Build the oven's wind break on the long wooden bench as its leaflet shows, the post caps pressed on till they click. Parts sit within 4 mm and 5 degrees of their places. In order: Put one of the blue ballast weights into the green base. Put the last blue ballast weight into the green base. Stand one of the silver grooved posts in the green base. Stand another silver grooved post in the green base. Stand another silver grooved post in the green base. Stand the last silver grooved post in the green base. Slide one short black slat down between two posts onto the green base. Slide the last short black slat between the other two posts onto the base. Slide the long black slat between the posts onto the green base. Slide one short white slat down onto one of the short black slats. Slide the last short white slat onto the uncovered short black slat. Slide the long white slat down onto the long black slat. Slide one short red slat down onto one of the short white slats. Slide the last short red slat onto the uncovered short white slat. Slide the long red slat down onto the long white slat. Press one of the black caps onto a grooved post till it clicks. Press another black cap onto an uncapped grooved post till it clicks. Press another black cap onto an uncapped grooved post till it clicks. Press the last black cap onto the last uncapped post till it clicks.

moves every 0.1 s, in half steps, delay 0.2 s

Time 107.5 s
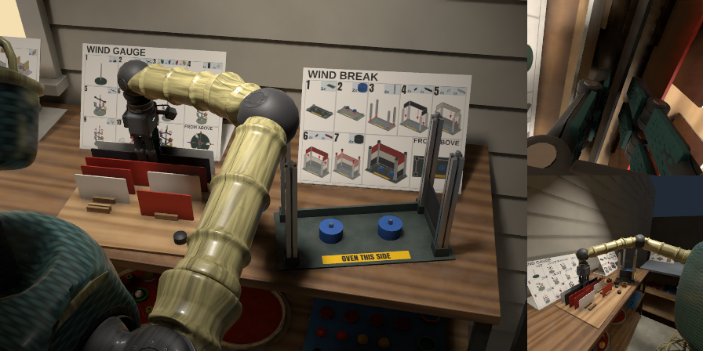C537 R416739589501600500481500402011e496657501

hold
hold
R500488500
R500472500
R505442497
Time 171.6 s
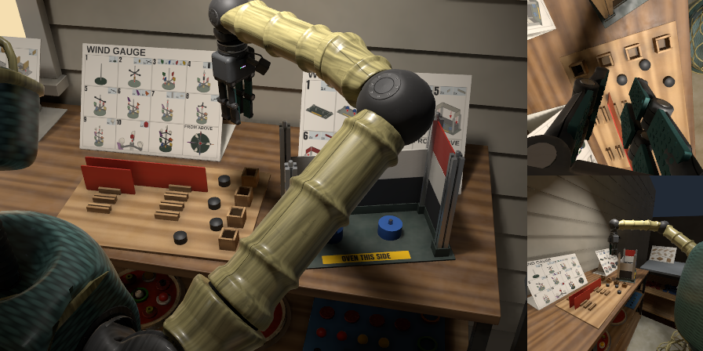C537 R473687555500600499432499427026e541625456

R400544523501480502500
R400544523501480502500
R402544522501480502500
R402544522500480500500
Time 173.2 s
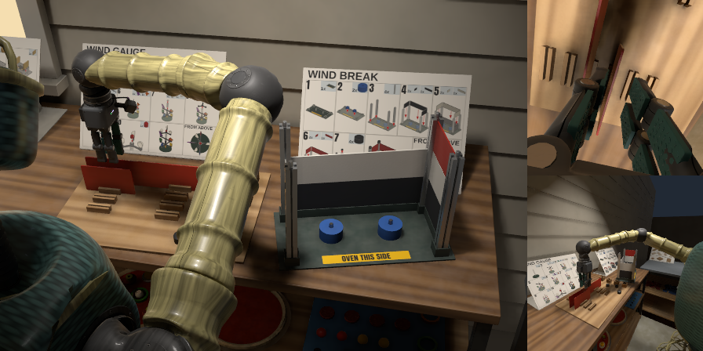C537 R394726573501600499481499402026e487646500

hold
hold
hold
R500510500500500500495
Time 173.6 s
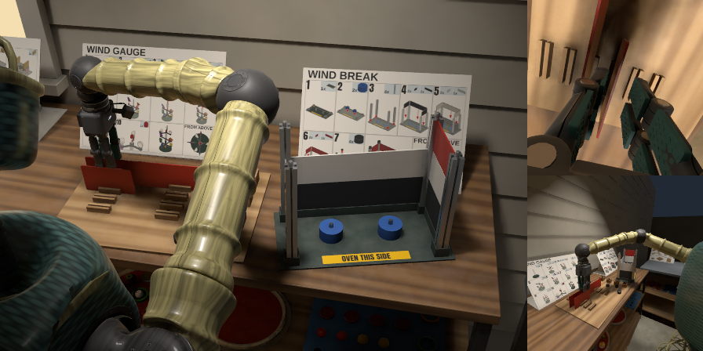C537 R394728573501600500481500402026e487647501

R500524500
R501538502
R501542502
R500538500
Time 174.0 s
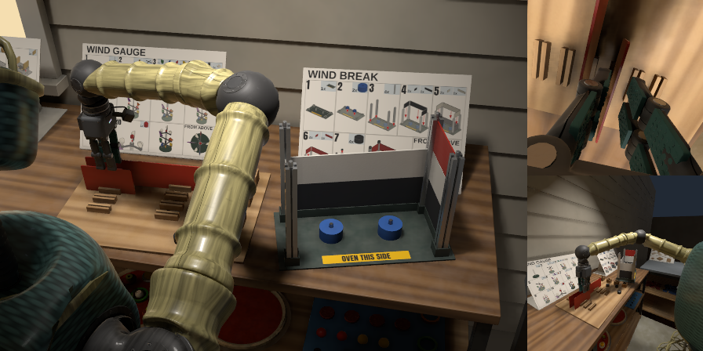C537 R394734574501600500481500402021e487649502

R499530498
hold
R500504500
hold
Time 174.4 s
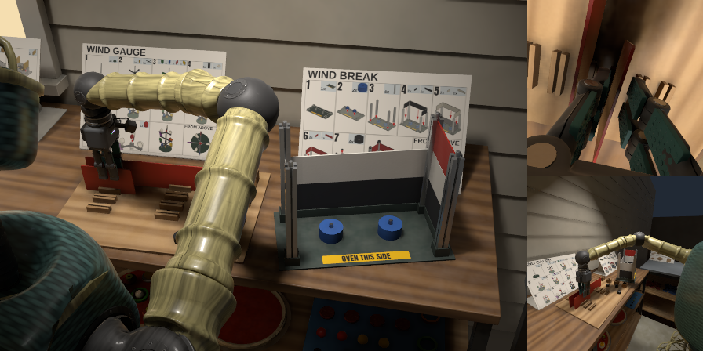C537 R394739574501600500481500402021e487653503

R500500500500500500479
hold
hold
hold
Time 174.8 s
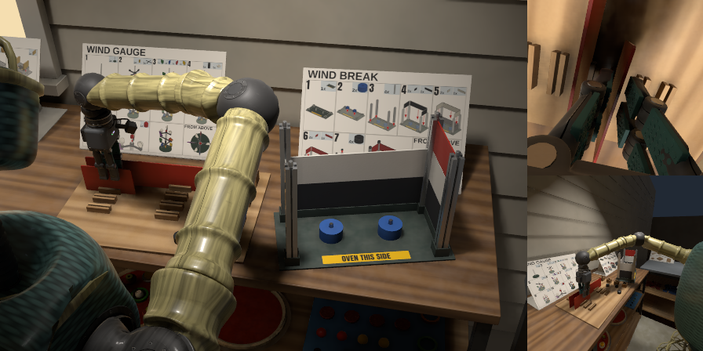C537 R394739574501600500481500402002e487653503

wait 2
R500486500
R502470499
R505444497
R510424493
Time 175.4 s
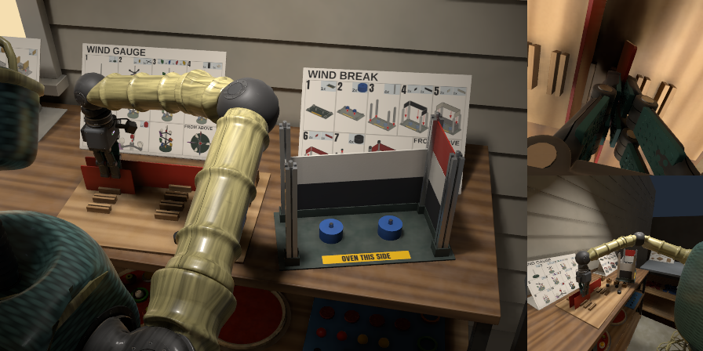C537 R394736574501600500481500402002e487651502

R531424484500510500500
R552436477500520500500
R573446468498526501500
R584450461498528501500
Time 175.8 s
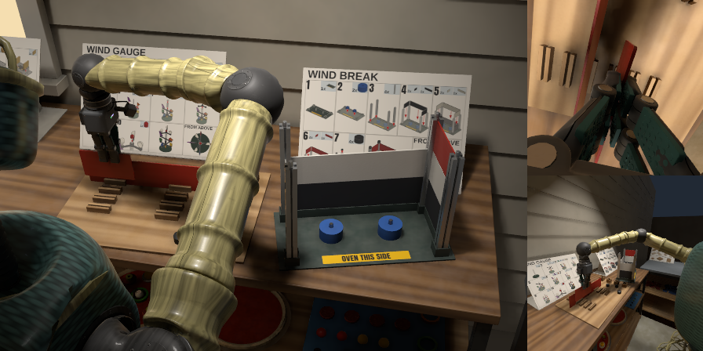C537 R400721571501600500473501404002e493642497

R589452457498530501500
R590450459497530499500
R590450459497532499500
R590450459499532498500
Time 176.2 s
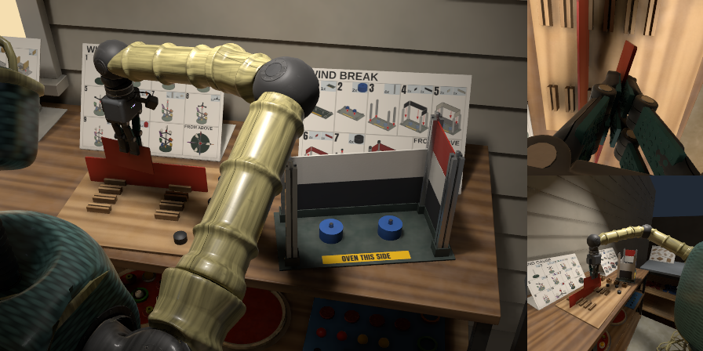C537 R419711562500600500453500412002e510633486

R590450459499530498500
R590450459499530498500
R590452459498532501500
R590452459498532501500
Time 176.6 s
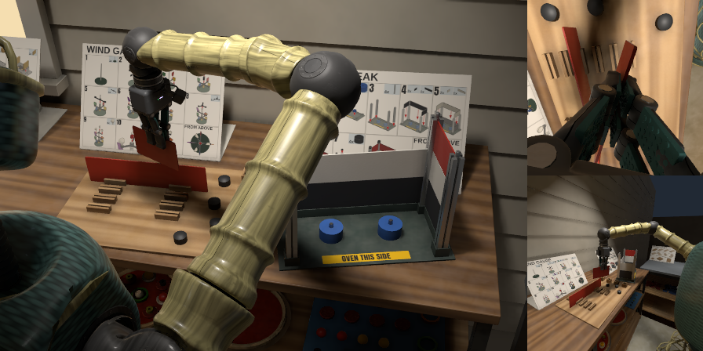C537 R438700554500600500435500424002e525625472

R590452459499530498500
R590450459499530498500
R590450459499532498500
R592450461497532499500
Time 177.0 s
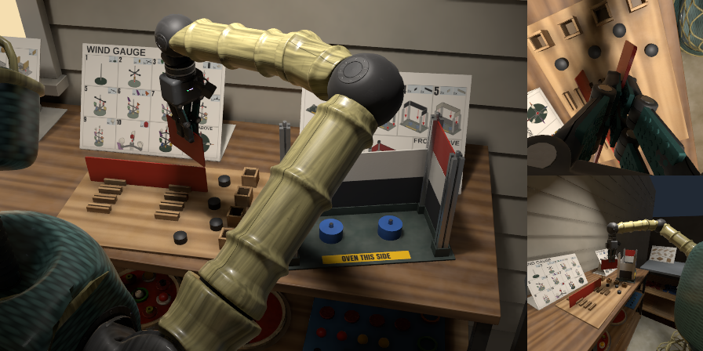C537 R455691546500600500421500439002e538619456

R592450461499530498500
R590450459500530500500
R590450459500532500500
R590450459499532498500
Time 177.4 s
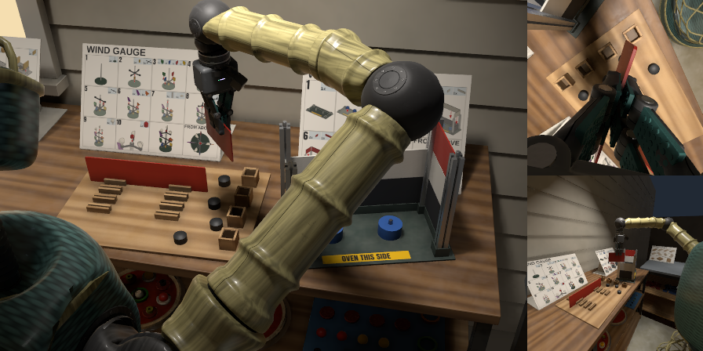C537 R474681537500600499409500459002e548615439

R590452462499530498500
R587452461499530498500
R578458465500528500500e527502439
R563472472500524500500
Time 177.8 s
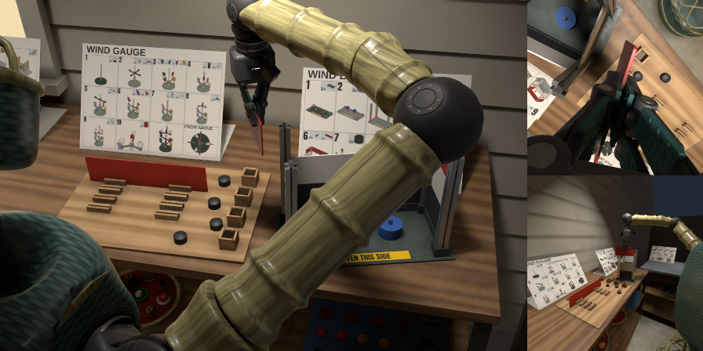C537 R496669527500600500401500483002e555614422

R539496483497514499500
R517512493
R504514499
hold
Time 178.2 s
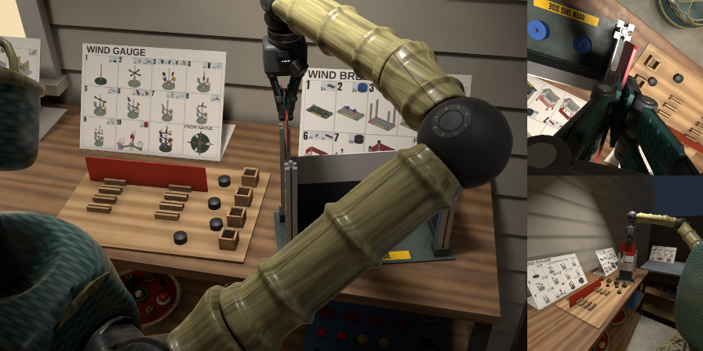C537 R505666523499600499400499495002e558615415

hold
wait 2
R498502501
R500506500
R500510500
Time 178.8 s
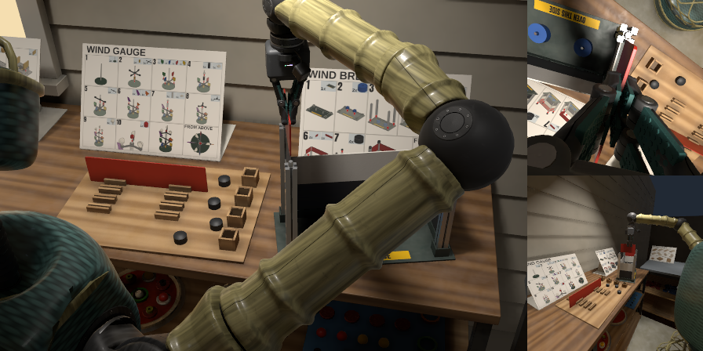C537 R505668523500600499400500494002e559615415

R500512500
R497510499
R497510499
R500510500
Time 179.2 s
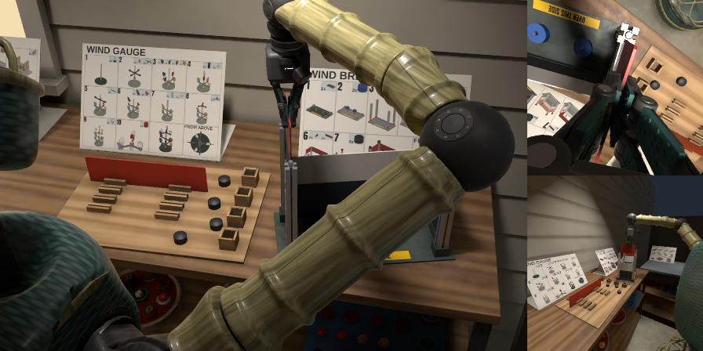C537 R505670523500600499400500494002e559616415

R500510500
R500510500
R497508499
R497504499
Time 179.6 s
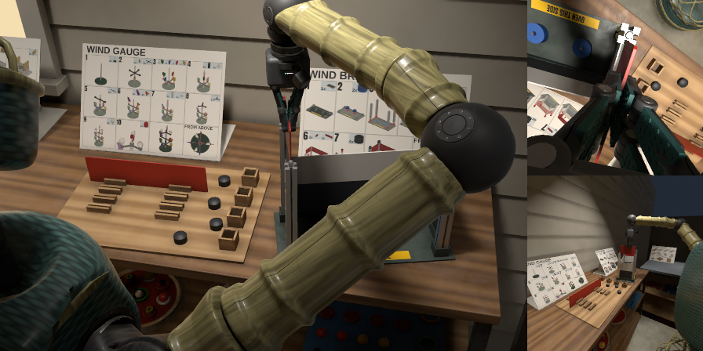C537 R506673523500600499400500494002e560617416

hold
hold
R500512500
R500526500
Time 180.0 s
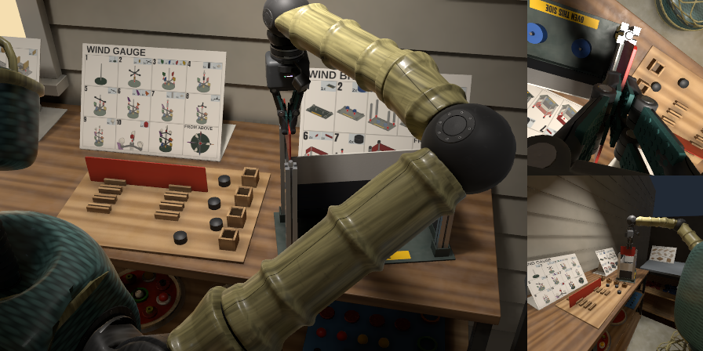C537 R505673523500600499400500494002e560617416

R500544500
R500554500
R499550498
R499538498
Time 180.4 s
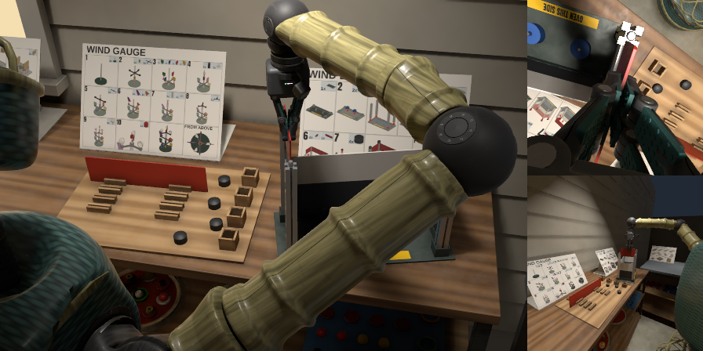C537 R506682523500600499400500494002e561620417

R500530500
R498530501
R498526501
R499522498
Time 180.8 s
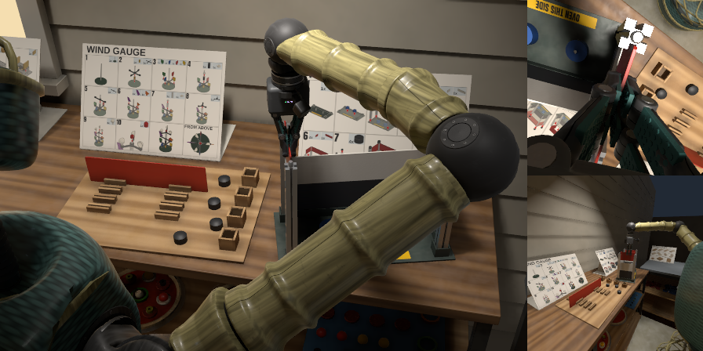C537 R506690523500600499400500494002e562622417

R499512498
hold
hold
R498498501500500500510
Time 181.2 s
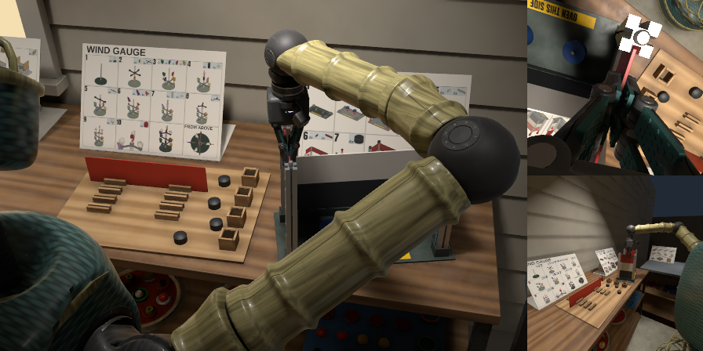C537 R505693523500600499400500494002e563623418

hold
hold
hold
hold
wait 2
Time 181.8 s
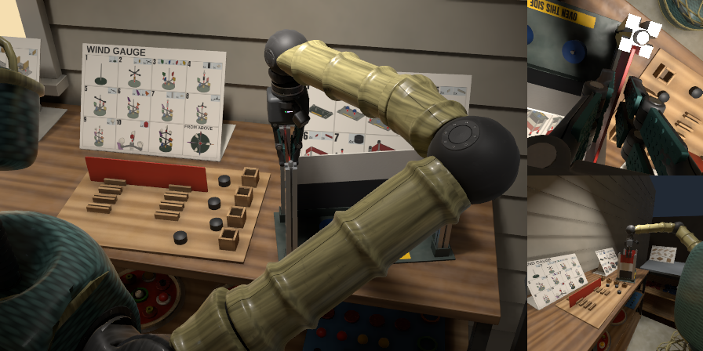C537 R505693523500600499400499494016e563623418

hold
R500486500e501500497
R500468500e498496497
R494440502e491482497
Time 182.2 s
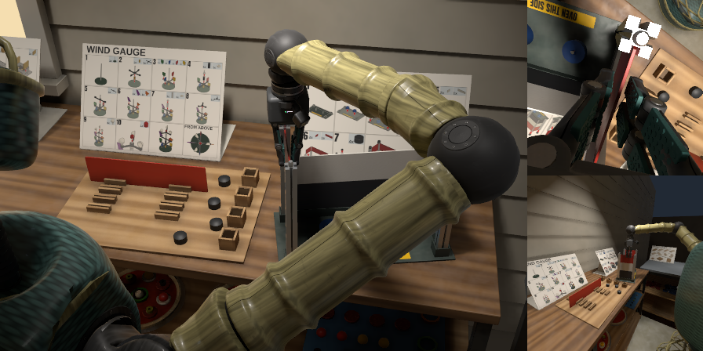C537 R505692523500600499400499494016e563623418

R486424507502498499510e482472502
R464448519500488500500
R446488534500476500500
R427524546499468498500
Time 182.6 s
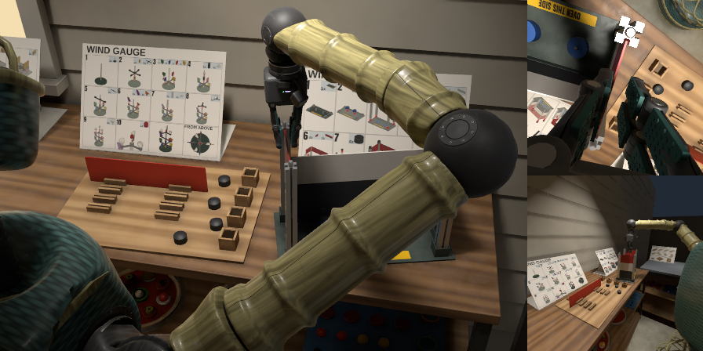C537 R500679525500600499401499488026e560619419

R416540554500464500500
R408546554500462500500
R410548555500462500500
R410546555501462502500
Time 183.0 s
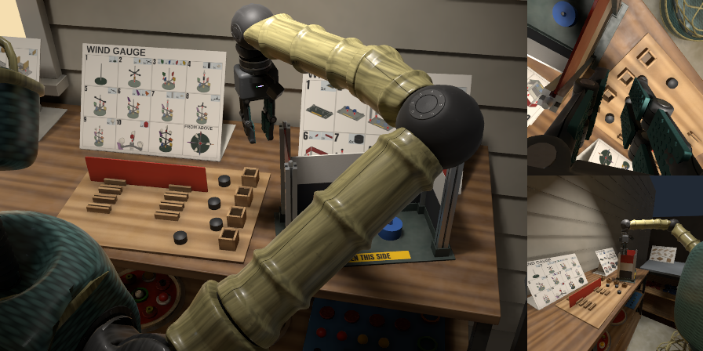C537 R485686535500600499406500466026e552619436

R410546555501464502500
R408548554503464501500e452530587
R410548555503462501500
R411548557501462502500
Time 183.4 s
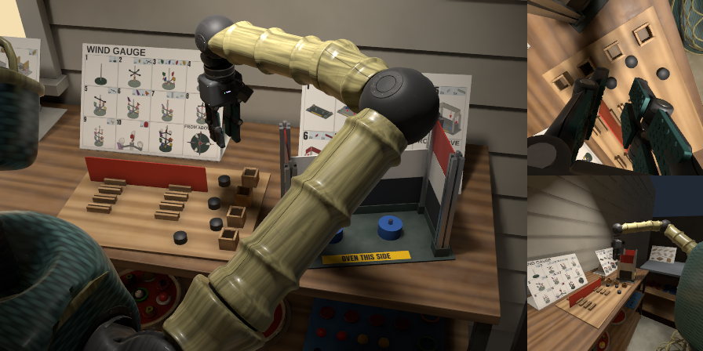C537 R463698549500600499421500439026e542624455

R410546555500462500500
R410546555502462499500
R410548555503464501500
R411548554501464502500
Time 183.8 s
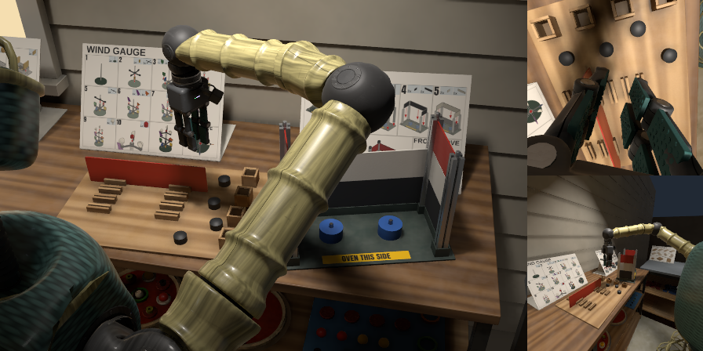C537 R444707561501600499441499419026e528631473

R411548554501462502500
R410546555503462501500
R412546556503464501500
R424544548503468501500
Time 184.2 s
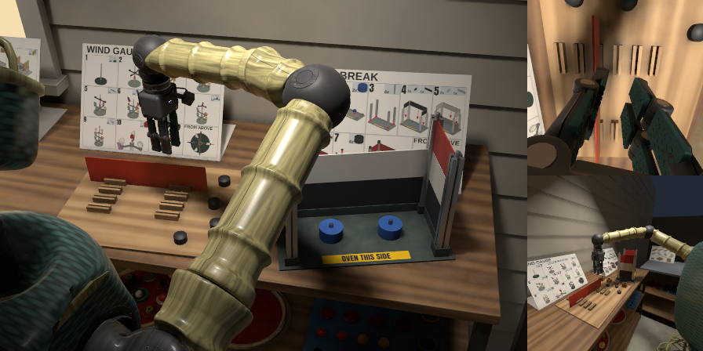C537 R428716571501600499462499407026e513640488

R441540537503474501500
R467534522503484501500
R485530510
R498518504
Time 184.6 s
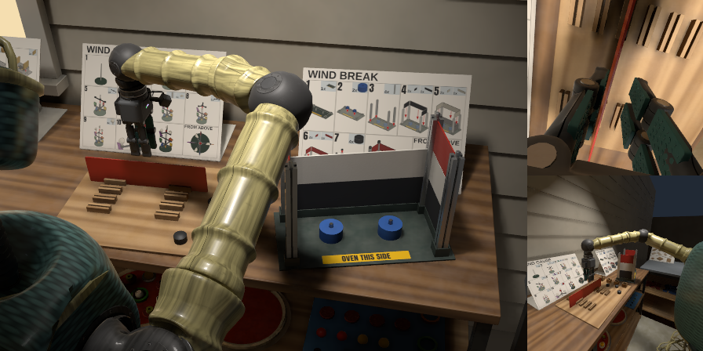C537 R415725579501600499481499402026e500648497

hold
R502500499500500500500
hold
R500502500500500500495
R500512500
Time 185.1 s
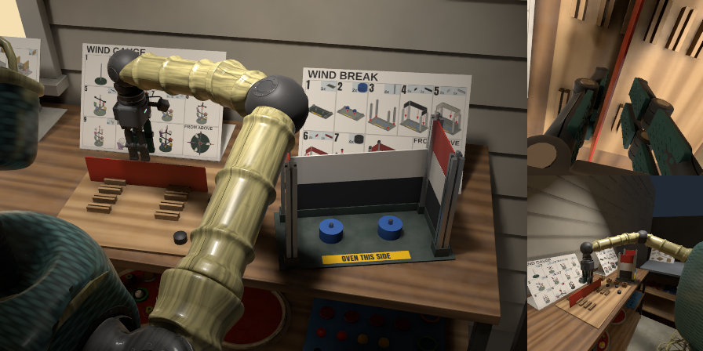C537 R414727579500600500481500402026e500649497

R500524500
R500536500
R500544500
R500540500
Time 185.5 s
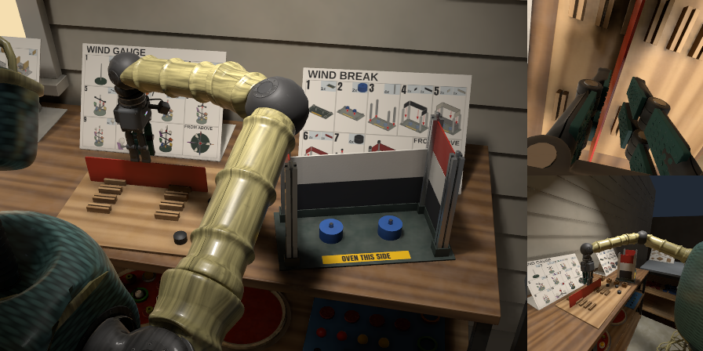C537 R414732579500600499481500402021e500651498

R502530499
R502516499
R500504500
hold
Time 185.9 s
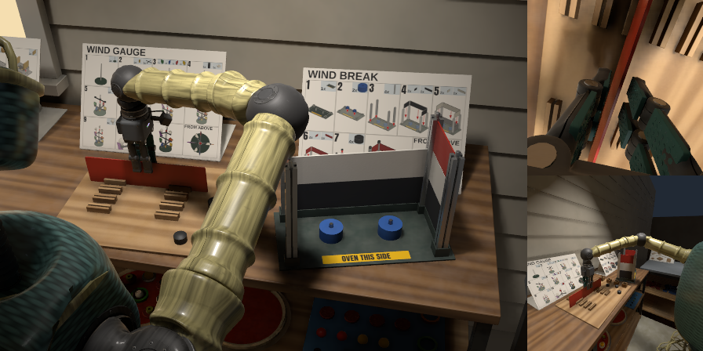C537 R415739579500600499481500402021e500655499

R499498498500500500479
R500500500
hold
hold
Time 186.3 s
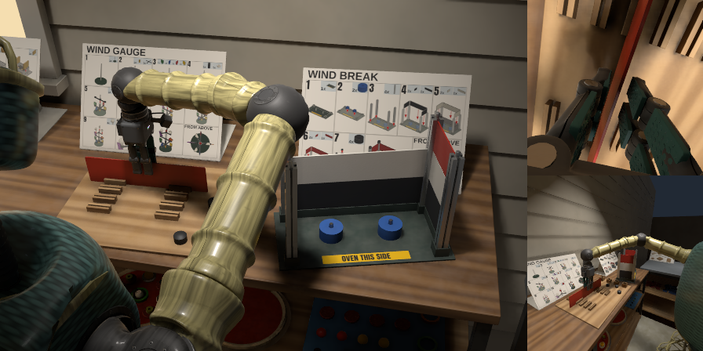C537 R415739579500600500481500402009e500654499

hold
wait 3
R499486498
R500470500
R503440498
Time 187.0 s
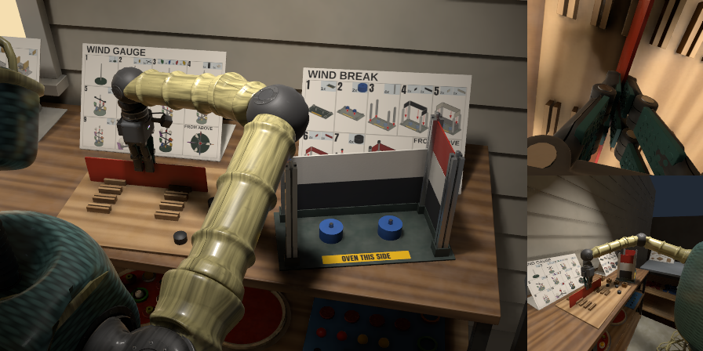C537 R415737579500600500481500402003e500654499

R516420494
R543416488500498500500
R573426483500496500500
R592438480500496500500
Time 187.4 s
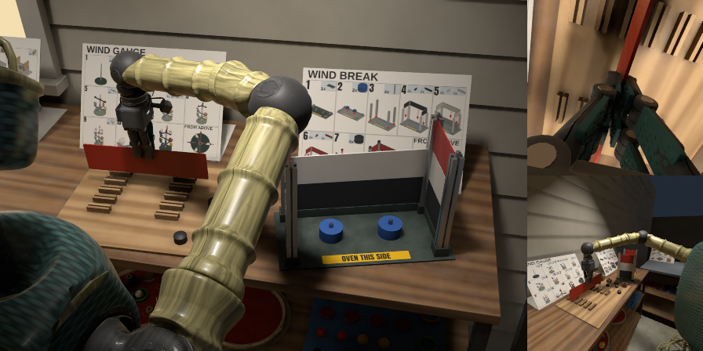C537 R419724578501600500482500402003e504647495

R598446478498494501500
R599448475497494499500
R599450475499496498500
R599450475499496498500
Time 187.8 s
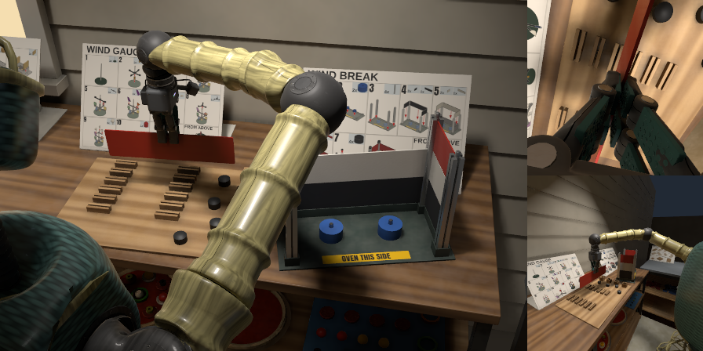C537 R439712573500600500486500401003e519641485

R598450478500494500500
R598448478500494500500
R599450475499496498500
R599448475499496498500
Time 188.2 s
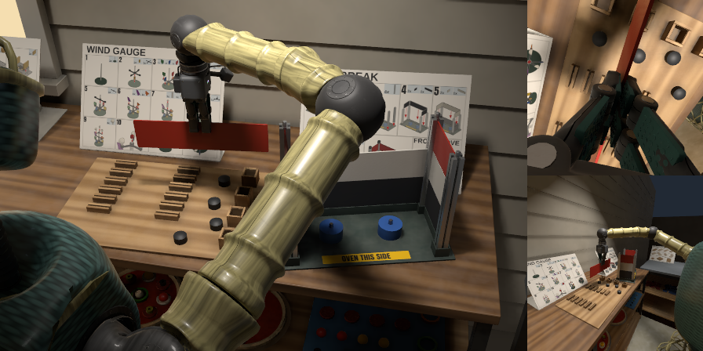C537 R463700568500600500490500401003e533637473

R597448476497494499500
R598448478498494501500
R598450478500496500500
R597450476499496498500
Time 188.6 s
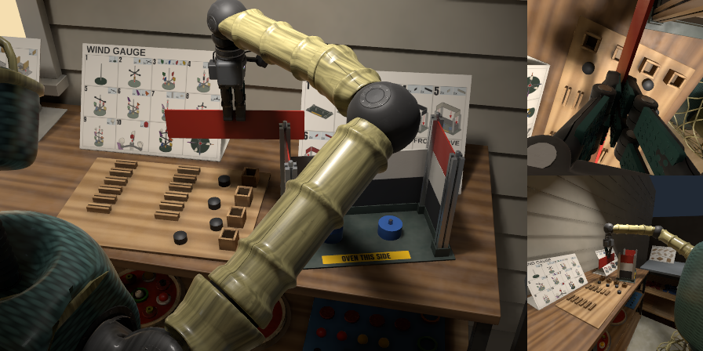C537 R481690563500600499494499400003e544635461

R597448476499494498500
R595450477
R597450476500496500500
R597448476500494500500
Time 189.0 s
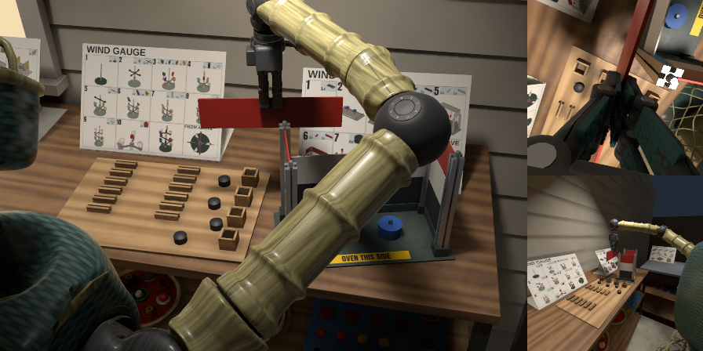C537 R505678557500600499497499400003e552633449

R597448476499494498500
R595450477499496498500
R595450477501496497500
R595448477502494499500e519502468
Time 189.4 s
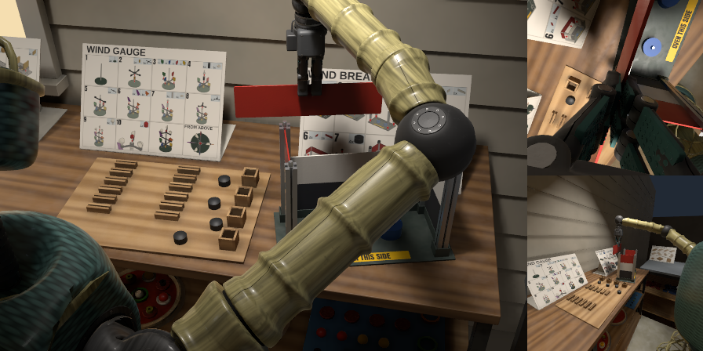C537 R523669553500600499501499400003e558632440

R594454478500494500500
R582488482
R560520486499498498500
R532536493
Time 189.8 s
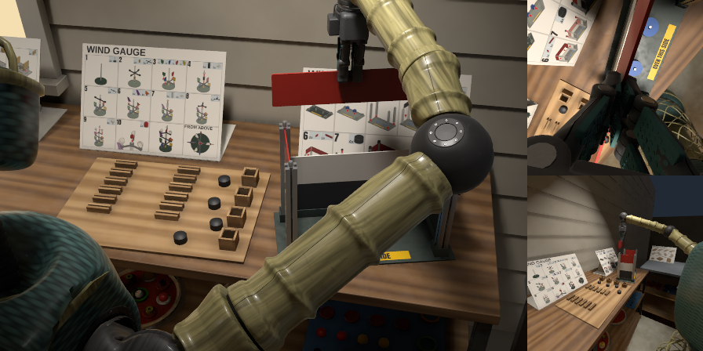C537 R543661548500600499505499400003e562633433

R509530499
R496516501
hold
R497498499
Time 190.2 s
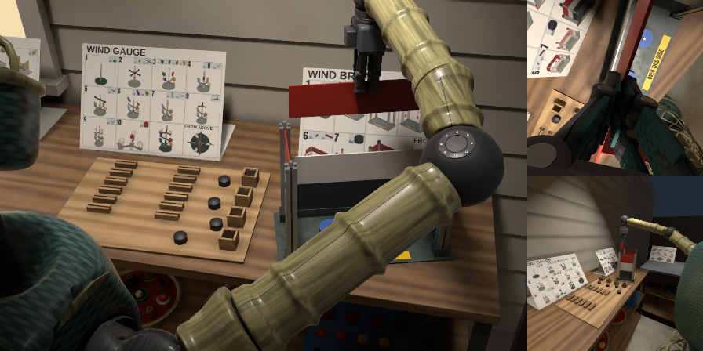C537 R547668547500600499505499400003e564636431

hold
hold
hold
R497498499
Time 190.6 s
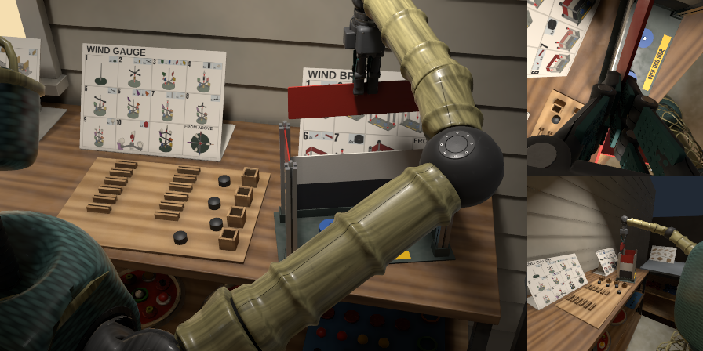C537 R547668547500600499505499400003e564636431

R497502499
R500508500
R500510500
R498508501
R497508499
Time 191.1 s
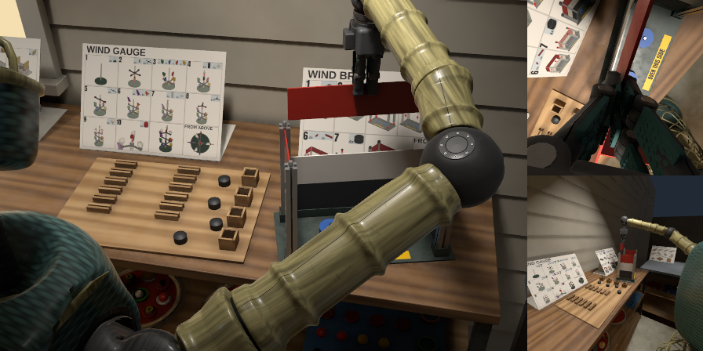C537 R547669547500600499505499400003e565637431

R497510499
R499510498
R500508500
R500508500
